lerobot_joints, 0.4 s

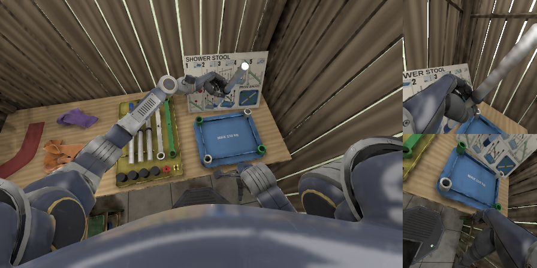R joints -14 -44 -11 133 -20 -81 36, 167 -169 926, -40 2 -92, 88 -26 -39, 96, tips 15 -12 123, 21 106 124, 4 106 125, -13 107 122, -28 104 102. L joints 15 44 -62 68 94 -38 -5, 519 -147 1068, -29 -76 -58, -83 49 -24, 20, tips 15 -29 124, 22 -65 125, 4 -64 125, -13 -60 121, -28 -61 109. Torso joints 725. Base. Head -6 64. Camera 94 -7 1565, 43 -5 -90, -11 -99 0
{"right_j1.pos": -13.7, "right_j2.pos": -44.2, "right_j3.pos": -11.3, "right_j4.pos": 133.3, "right_j5.pos": -20.3, "right_j6.pos": -81.2, "right_j7.pos": 36.4, "right_grip.pos": 100, "right_thumb_x.pos": 14.9, "right_thumb_y.pos": -12.0, "right_thumb_z.pos": 123.1, "right_index_x.pos": 21.1, "right_index_y.pos": 105.6, "right_index_z.pos": 124.2, "right_middle_x.pos": 3.9, "right_middle_y.pos": 106.3, "right_middle_z.pos": 125.3, "right_ring_x.pos": -12.5, "right_ring_y.pos": 106.7, "right_ring_z.pos": 121.6, "right_little_x.pos": -28.1, "right_little_y.pos": 104.4, "right_little_z.pos": 102.2, "left_j1.pos": 14.6, "left_j2.pos": 43.9, "left_j3.pos": -62.0, "left_j4.pos": 68.4, "left_j5.pos": 93.6, "left_j6.pos": -38.0, "left_j7.pos": -5.4, "left_grip.pos": 21, "left_thumb_x.pos": 15.4, "left_thumb_y.pos": -29.5, "left_thumb_z.pos": 124.1, "left_index_x.pos": 21.5, "left_index_y.pos": -64.5, "left_index_z.pos": 125.3, "left_middle_x.pos": 3.8, "left_middle_y.pos": -64.5, "left_middle_z.pos": 125.3, "left_ring_x.pos": -12.5, "left_ring_y.pos": -59.8, "left_ring_z.pos": 121.3, "left_little_x.pos": -27.7, "left_little_y.pos": -61.5, "left_little_z.pos": 109.2, "t1.pos": 725.1, "forward.pos": 0.0, "left.pos": 0.0, "turn_left.pos": 0.0, "pan.pos": -6.2, "tilt.pos": 64.0}

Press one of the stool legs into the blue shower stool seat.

{"right_j1.pos": -13.7, "right_j2.pos": -44.2, "right_j3.pos": -11.2, "right_j4.pos": 133.3, "right_j5.pos": -20.2, "right_j6.pos": -81.1, "right_j7.pos": 36.4, "right_grip.pos": 100, "right_thumb_x.pos": 14.9, "right_thumb_y.pos": -12.0, "right_thumb_z.pos": 123.1, "right_index_x.pos": 21.1, "right_index_y.pos": 105.6, "right_index_z.pos": 124.2, "right_middle_x.pos": 3.9, "right_middle_y.pos": 106.3, "right_middle_z.pos": 125.3, "right_ring_x.pos": -12.6, "right_ring_y.pos": 106.7, "right_ring_z.pos": 121.6, "right_little_x.pos": -28.2, "right_little_y.pos": 104.3, "right_little_z.pos": 102.2, "left_j1.pos": -3.0, "left_j2.pos": 44.7, "left_j3.pos": -57.1, "left_j4.pos": 59.7, "left_j5.pos": 94.3, "left_j6.pos": -21.4, "left_j7.pos": 3.4, "left_grip.pos": 6, "left_thumb_x.pos": 16.1, "left_thumb_y.pos": -40.6, "left_thumb_z.pos": 121.1, "left_index_x.pos": 21.2, "left_index_y.pos": -58.2, "left_index_z.pos": 123.5, "left_middle_x.pos": 4.0, "left_middle_y.pos": -60.4, "left_middle_z.pos": 124.3, "left_ring_x.pos": -12.4, "left_ring_y.pos": -59.2, "left_ring_z.pos": 120.8, "left_little_x.pos": -27.7, "left_little_y.pos": -61.7, "left_little_z.pos": 109.2, "t1.pos": 725.3, "forward.pos": 0.0, "left.pos": 0.0, "turn_left.pos": 0.0, "pan.pos": -6.1, "tilt.pos": 63.8}
